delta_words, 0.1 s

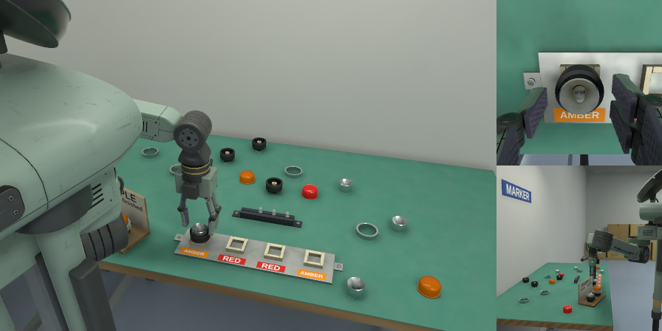R -113 651 797, 0 100 0, 97 0 -25, 59. Base. Camera 716, 0 52 85, 100 -1 0

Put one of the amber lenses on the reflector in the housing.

R right 4 up 19 away 9
